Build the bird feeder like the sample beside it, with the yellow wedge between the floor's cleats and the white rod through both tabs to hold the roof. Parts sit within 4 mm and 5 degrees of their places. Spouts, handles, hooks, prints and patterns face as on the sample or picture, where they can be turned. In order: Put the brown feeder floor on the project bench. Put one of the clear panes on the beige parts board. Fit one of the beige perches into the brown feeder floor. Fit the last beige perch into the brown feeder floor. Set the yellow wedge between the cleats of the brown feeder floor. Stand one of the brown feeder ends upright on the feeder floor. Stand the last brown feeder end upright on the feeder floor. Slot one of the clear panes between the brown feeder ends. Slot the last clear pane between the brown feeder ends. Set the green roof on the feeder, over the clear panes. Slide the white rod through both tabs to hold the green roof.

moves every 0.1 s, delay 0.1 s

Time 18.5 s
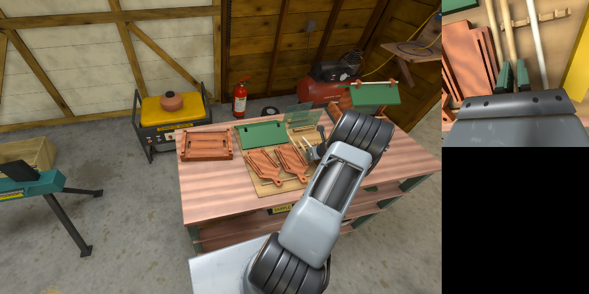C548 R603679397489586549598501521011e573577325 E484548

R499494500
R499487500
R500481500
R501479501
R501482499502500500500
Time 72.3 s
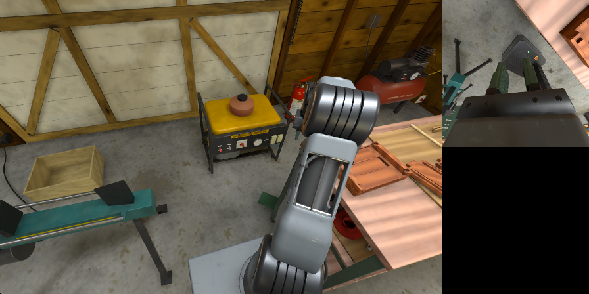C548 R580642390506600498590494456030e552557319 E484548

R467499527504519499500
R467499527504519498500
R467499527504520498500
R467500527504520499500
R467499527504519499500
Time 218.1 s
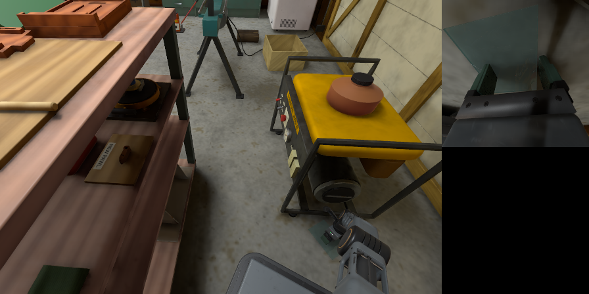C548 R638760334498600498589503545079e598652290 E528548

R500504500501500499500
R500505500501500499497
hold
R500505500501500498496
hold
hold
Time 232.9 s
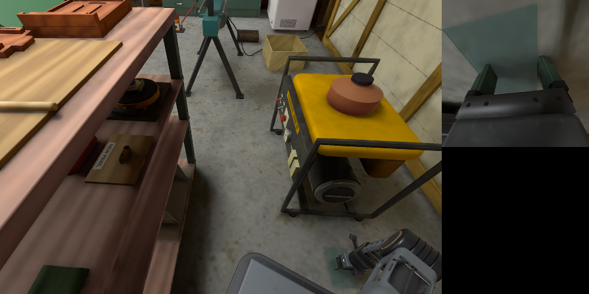C548 R641761301497600500599503489078e615634281 E528548

hold
R500505500500500498497
hold
hold
hold
hold
R500505499
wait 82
R500504499
R500503499499500497500
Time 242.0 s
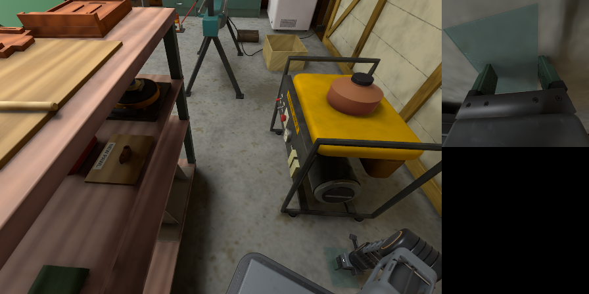C548 R641761301497600500599503490076e615634281 E528548

R500502499499500495500
R500501499499500494500
R500501499499500493500
R500500499499500492500
R500500499499500492500
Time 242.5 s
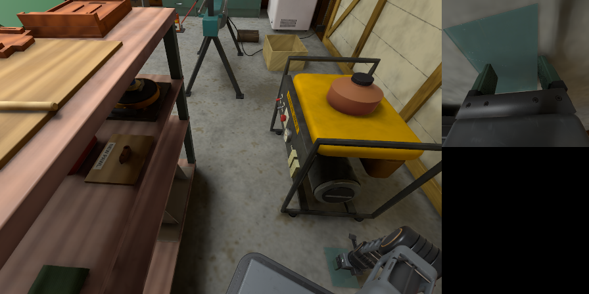C548 R641760301503600499599497489076e614632282 E528548

R500500499499500492500
R500500499499499492500
R500500500499499493500
R499501500498500493500
R500500500498500493500
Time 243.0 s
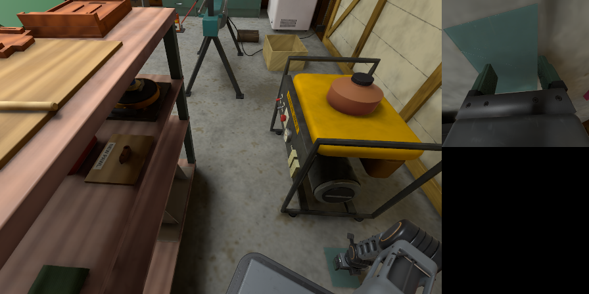C548 R641757301515599499598485489076e613628285 E528548

R499500500498500492500
R499499500498499491500
R499499500498499490500
R499499501499500490500
R499500501499500493500
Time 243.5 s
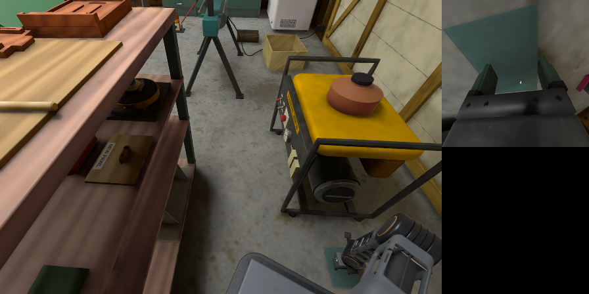C548 R641755301528596497596472490076e611626288 E528548

hold
R500503501
hold
hold
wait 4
R499501500499500494500
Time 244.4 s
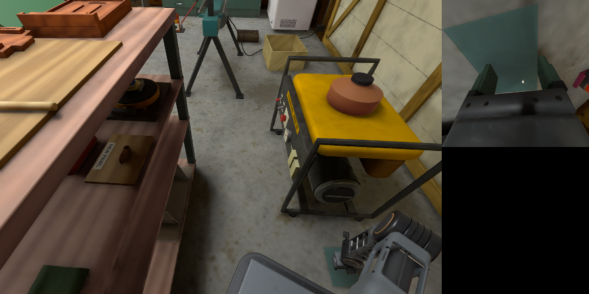C548 R641754301532595497594468490076e610626289 E528548

R498499500499500490500
R497497500498500487500
R496496500498500485500
R495495501498500483500
R494495501498500482500
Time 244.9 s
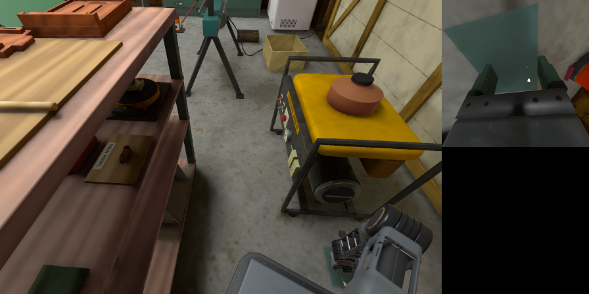C548 R639751302548587496587451490076e607625293 E528548

R493494501498500481500
R492495500498500480500
R492495500497500481500
R491496500497501482500
R491497500498500483500
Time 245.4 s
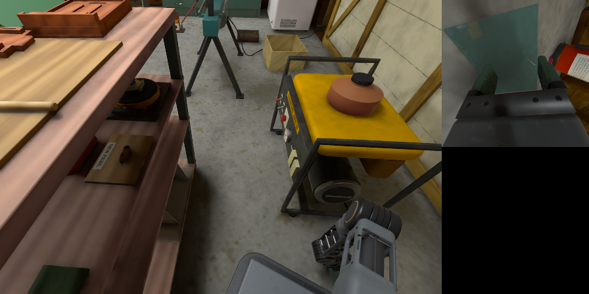C548 R636747302574567494567426492076e597629300 E528548

R491498500498500485500
R493499500498500488500
R494500500498500491500
R496502500499500495500
hold
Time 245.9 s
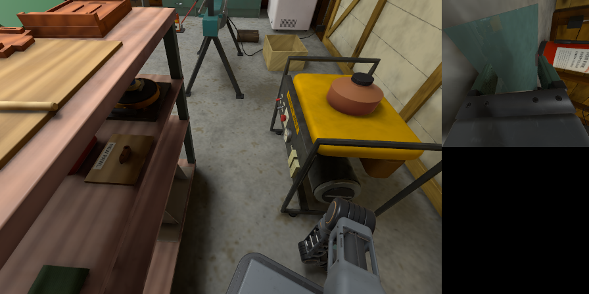C548 R632745303587549493548413493076e588636304 E528548

hold
R498503499499500498500
R496502500499500495500
R494501500498500492500
R493501500498500490500
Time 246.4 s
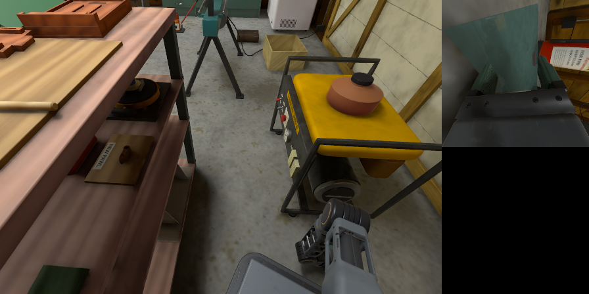C548 R631744303590543492543410493076e586638305 E528548

R492501500498500489500
R491501500499500489500
R491502500499500488500
R490502500499500488497
R490502501499500488500
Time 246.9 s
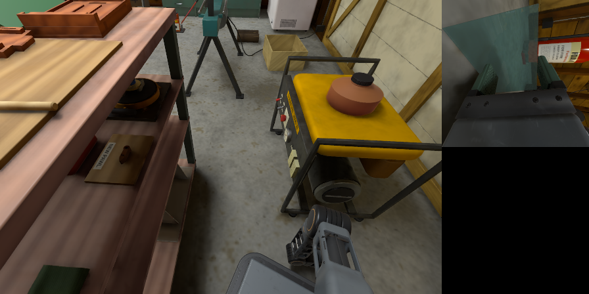C548 R627743303597522491522403496075e578647305 E528548

R491503501499500488500
R491503501499499489500
R492504500499499491500
R494504501499499493500
R495504500499500495500
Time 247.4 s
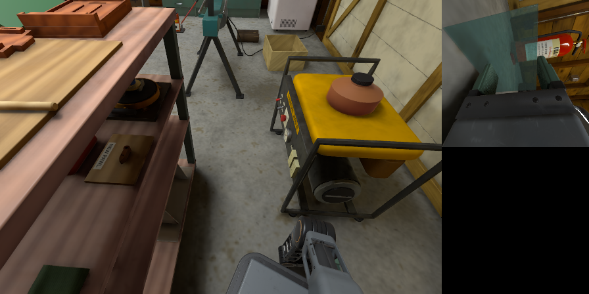C548 R623743304600500490500400498074e571658301 E528548

hold
R499504500500499500500
hold
hold
R499499500500500502506
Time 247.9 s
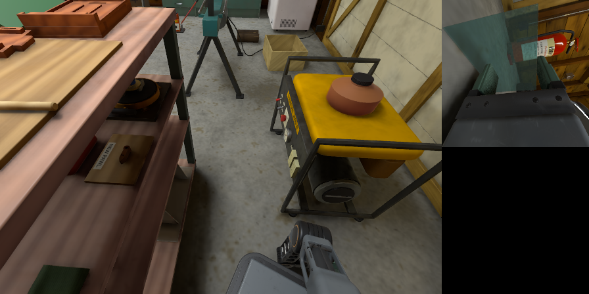C548 R622743304599495490495400498073e569661299 E528548

R499495500
R499492500
R500491500500500502500
R501491500500500505500
R502491500501500508500
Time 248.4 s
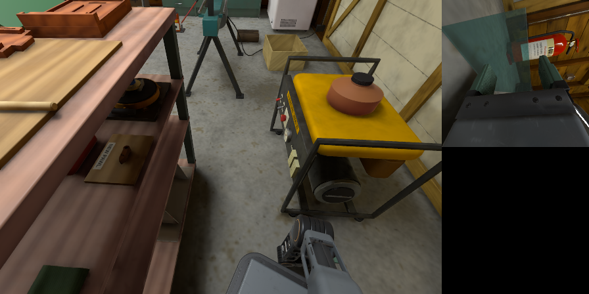C548 R621739304600498490498400498079e570657302 E528548

R502491500501500510500
R503491500501500511500
R503492500501500512500
R504493500502500514500
R505495499502500515500
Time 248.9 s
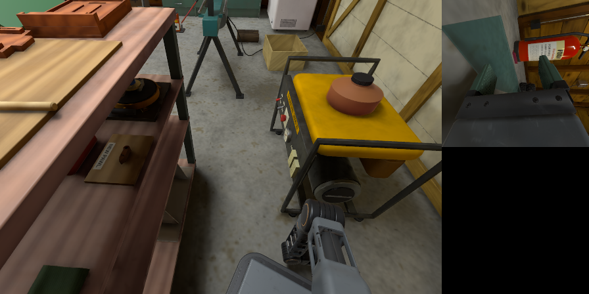C548 R623735304598518491518402497079e573643308 E528548

R505497499501500516500
R505498499501500517500
R505499500502500518500
R505501500502501518500
R505503500502500518500
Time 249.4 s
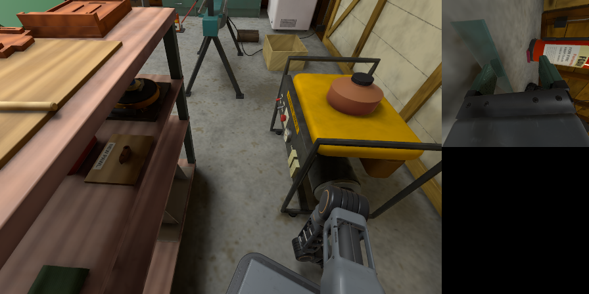C548 R625734303588548493547412494079e582627309 E528548

R504504500502500519500
R504504499501500519500
R504504499501500519500
R504504500502500518500
R503505500502500518500
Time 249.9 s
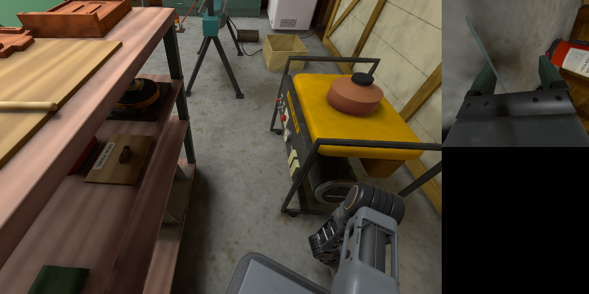C548 R628736303567574494574433492079e592615304 E528548

R502505500502500517500
R502505500502500516500
R502505500502500516500
R502504500501500515500
R501504500501500513500
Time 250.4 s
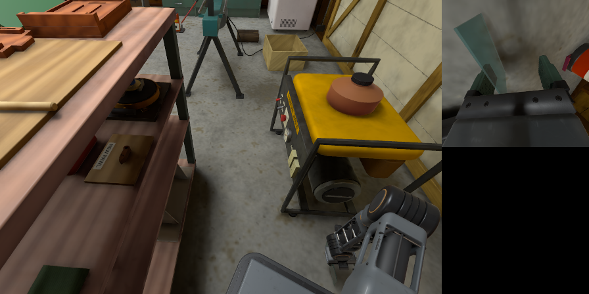C548 R629738303542591497590458490079e602610297 E528548

R500504500501500512500
R500504500501500511500
R501503500501500509500
R500503500501500507500
R500502500500500505500
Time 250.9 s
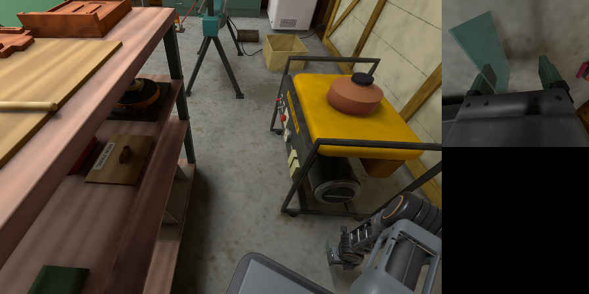C548 R629740302523597498597477490079e607609293 E528548

R500501500500500502500
hold
hold
R501500500500500500487
R501500500500500500474
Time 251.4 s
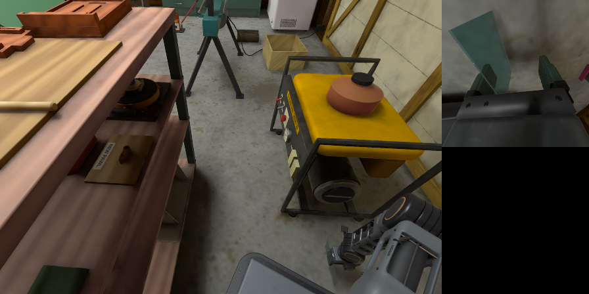C548 R629741302520598498597480490079e608609292 E528548

R498500500
R494501500500500500464
R493502501
R493502501500500500469
R492501501
